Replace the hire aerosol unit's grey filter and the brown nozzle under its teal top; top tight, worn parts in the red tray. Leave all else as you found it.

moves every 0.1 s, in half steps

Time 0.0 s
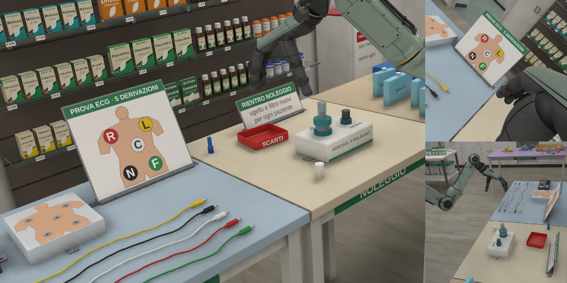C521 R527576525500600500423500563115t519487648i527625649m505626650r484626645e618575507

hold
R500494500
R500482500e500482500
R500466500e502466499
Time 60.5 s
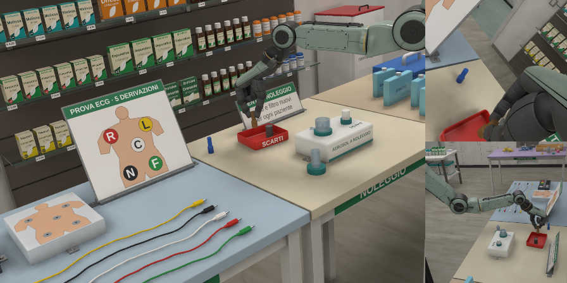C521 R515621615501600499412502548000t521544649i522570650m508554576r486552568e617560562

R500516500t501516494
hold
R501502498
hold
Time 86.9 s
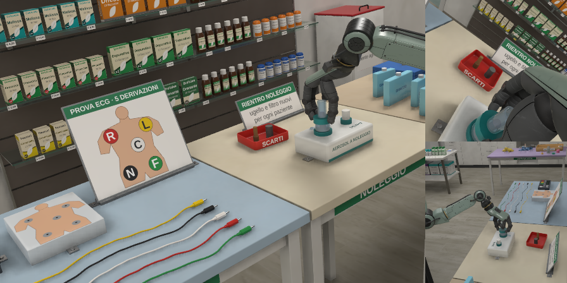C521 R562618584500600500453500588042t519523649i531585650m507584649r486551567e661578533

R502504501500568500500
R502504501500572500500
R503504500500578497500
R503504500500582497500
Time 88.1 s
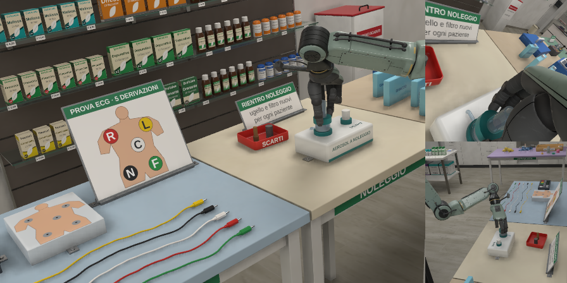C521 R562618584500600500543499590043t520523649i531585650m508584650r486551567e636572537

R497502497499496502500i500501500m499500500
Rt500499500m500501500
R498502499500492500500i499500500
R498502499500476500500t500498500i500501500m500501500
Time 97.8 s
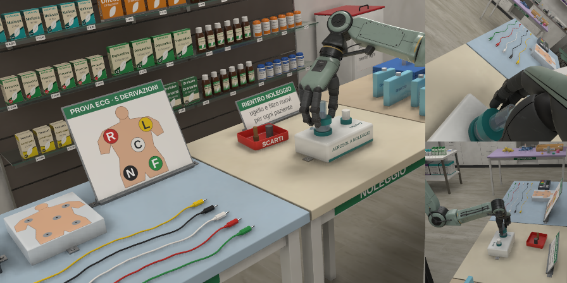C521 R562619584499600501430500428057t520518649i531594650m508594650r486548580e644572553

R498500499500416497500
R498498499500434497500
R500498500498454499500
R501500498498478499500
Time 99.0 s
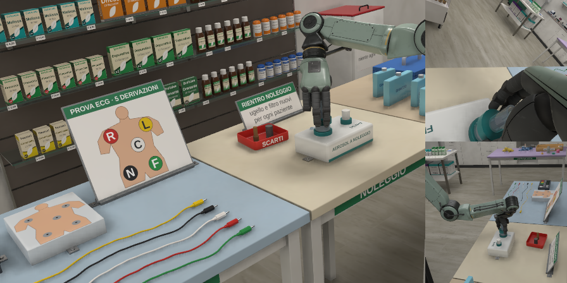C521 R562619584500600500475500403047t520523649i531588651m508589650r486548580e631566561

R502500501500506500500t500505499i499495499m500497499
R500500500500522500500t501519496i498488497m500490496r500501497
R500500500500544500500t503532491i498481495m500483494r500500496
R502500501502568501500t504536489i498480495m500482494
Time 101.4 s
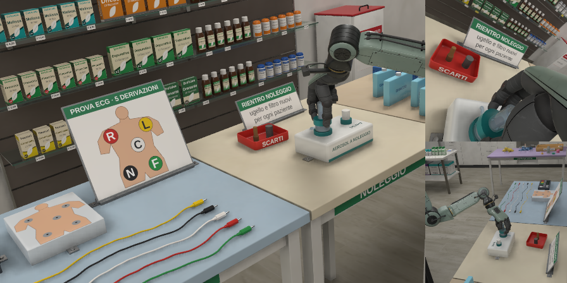C521 R562619583500600500492500600042t520525648i532586650m508587650r486552568e651577535

R502500501500552500500
R503500500500540500500
R503498500498530499500t507537489i496481495
R503498500498526499500
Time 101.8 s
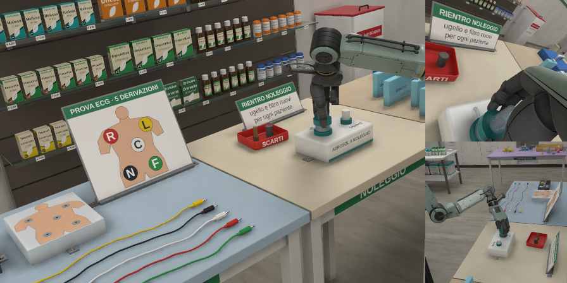C521 R561619583500600500524500597041t515525648i533585650m508587650r486552568e642574536

R503500500498524499500
R504500498498516499500t510537489
hold
hold
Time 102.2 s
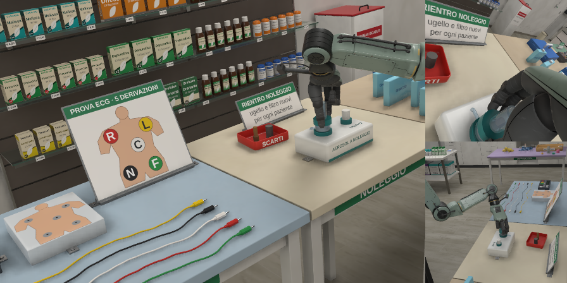C521 R561619583500600500535500594041t515525648i532585650m508587650r486552568e638573536

R504498498500500500500t508528493i497486497m500486496
R504500498500498500500t503510499i499495499m500495499
Rt499500500i500501500m499500500
R503500500498498499500t500499500m499500500
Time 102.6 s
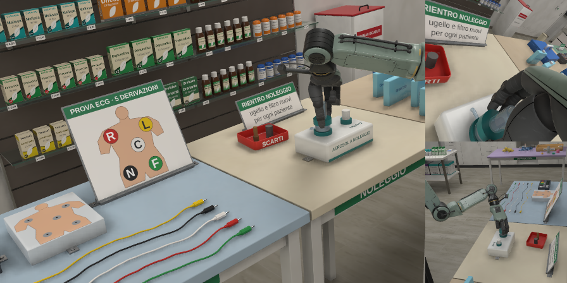C521 R562619583500600501534499594044t515524648i533586650m508588650r486552568e639573536

R503500500498496499500m500501500
R501498498i499500500
R500484500499496502500t499498500i500502500m500503500
R500468500499494502500t501494500i499506500m500506500r500498503
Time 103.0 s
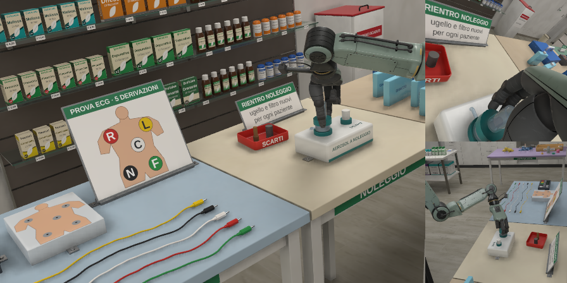C521 R562618583500600500532500595047t515523648i532588650m508589650r486552568e639574536

R503458500500482500500t502492500i499510500m500509500r500497507
R507452501501468498500t503491500i499510499m500510499r500497508
R510452503500464500500t503491500i499509499m500511499r500499507
R516454505500464500500m500506500r500500505
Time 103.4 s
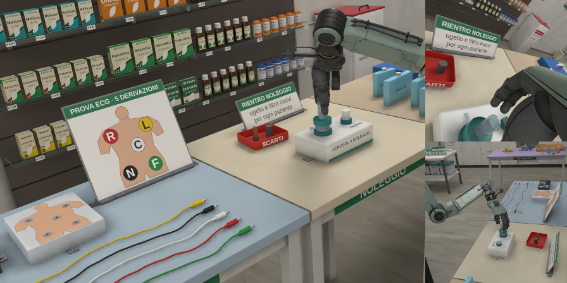C521 R563608583500600500512500599070t518512648i531600650m508602650r486549576e644575536

R523456506500462500500t501497500i500503500m500502500r500500503
R527460504500462500500m500499500
R533464506502464501500
R535466508502466501500
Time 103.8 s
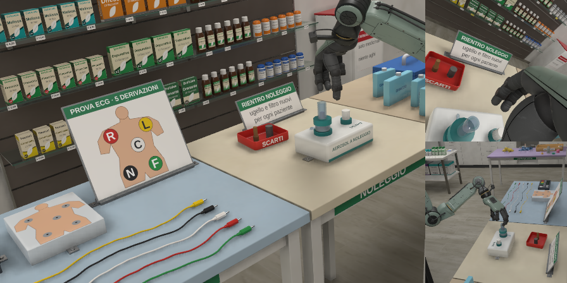C521 R569598585500600500483500599075t519509648i531603650m508604650r486549579e654577535

R531474507500472500500
R522482505498480499500
R512490502500488500500
hold
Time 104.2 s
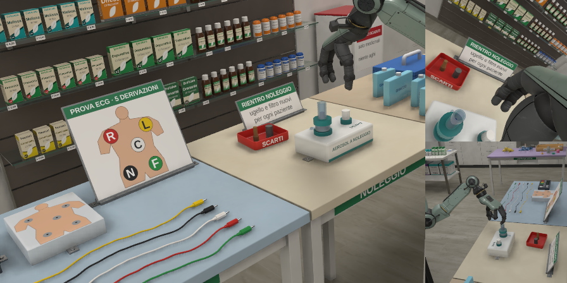C521 R574594586500600500467500594075t519509648i531603650m508603650r486549579e660578534

hold
hold
hold
hold
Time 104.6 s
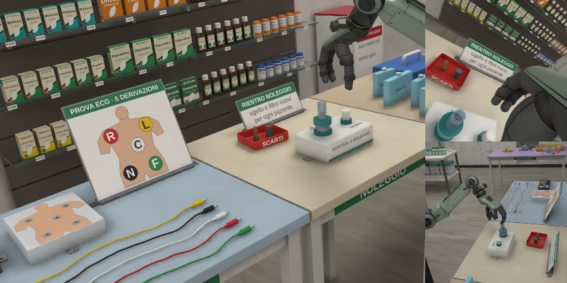C521 R574594586500600500467500594075t519509648i531603650m508603650r486549579e660578534

hold
hold
hold
hold
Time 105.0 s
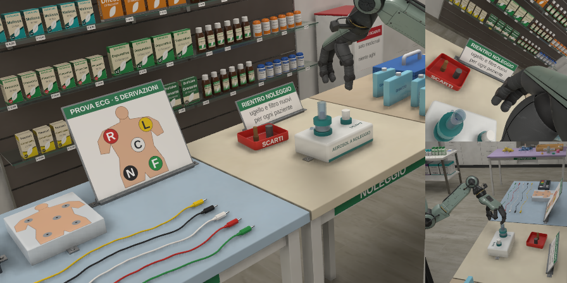C521 R574594586500600500467500594075t519509648i531603650m508603650r486549579e660578534

hold
hold
hold
hold
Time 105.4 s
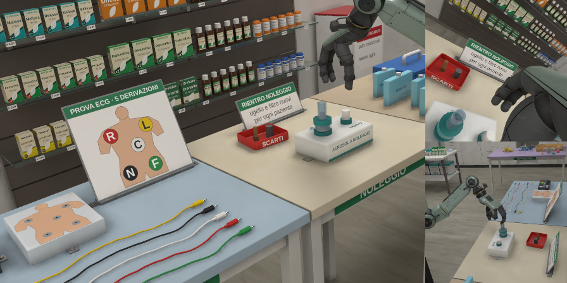C521 R574594586500600500467500594075t519509648i531603650m508603650r486549579e660578534

done
